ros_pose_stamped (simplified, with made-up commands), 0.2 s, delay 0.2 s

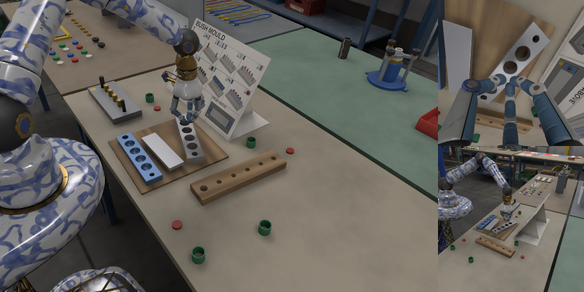R 555 24 91, 2 0 -100, 93 -37 1, 6, tips 0 -20 147, 7 2 148, -6 2 148. Base. Camera -30 -622 707, 57 50 -64, 68 -73 3
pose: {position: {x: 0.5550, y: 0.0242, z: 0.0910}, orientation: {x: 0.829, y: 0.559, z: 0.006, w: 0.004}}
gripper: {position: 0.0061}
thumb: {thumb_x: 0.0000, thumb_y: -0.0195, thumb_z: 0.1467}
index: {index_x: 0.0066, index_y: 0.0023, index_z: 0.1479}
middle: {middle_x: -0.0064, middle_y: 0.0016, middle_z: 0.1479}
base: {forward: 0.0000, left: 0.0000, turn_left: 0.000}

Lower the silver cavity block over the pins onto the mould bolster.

pose: {position: {x: 0.5551, y: 0.0243, z: 0.0918}, orientation: {x: 0.829, y: 0.559, z: 0.006, w: 0.004}}
gripper: {position: 0.0034}
thumb: {thumb_x: 0.0000, thumb_y: -0.0115, thumb_z: 0.1467}
index: {index_x: 0.0096, index_y: 0.0053, index_z: 0.1469}
middle: {middle_x: -0.0094, middle_y: 0.0055, middle_z: 0.1469}
base: {forward: 0.0001, left: 0.0001, turn_left: 0.000}
